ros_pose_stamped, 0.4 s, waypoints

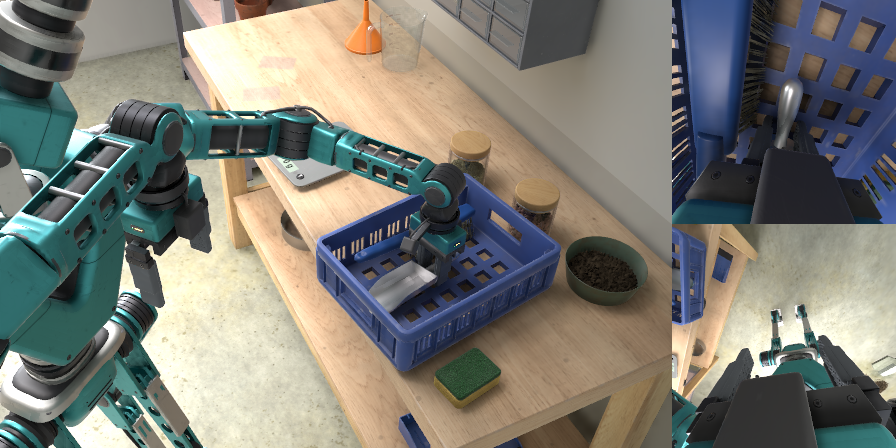R 284 12 354, 0 0 -100, 0 -100 0, 94. L 495 453 27, 0 0 -100, 90 -44 0, 32. Camera 741 -476 1008, -32 67 -67, 90 43 0
right_pose: {position: {x: 0.2839, y: 0.0123, z: 0.3540}, orientation: {x: -1.000, y: 0.001, z: 0.000, w: 0.001}}
right_gripper: {position: 0.0940}
left_pose: {position: {x: 0.4954, y: 0.4530, z: 0.0274}, orientation: {x: -0.848, y: -0.530, z: 0.001, w: 0.001}}
left_gripper: {position: 0.0319}

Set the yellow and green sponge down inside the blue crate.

right_pose: {position: {x: 0.2839, y: 0.0124, z: 0.3541}, orientation: {x: -1.000, y: 0.001, z: 0.000, w: 0.001}}
left_pose: {position: {x: 0.4954, y: 0.4531, z: 0.0334}, orientation: {x: -0.848, y: -0.530, z: 0.002, w: 0.000}}
left_gripper: {position: 0.0378}
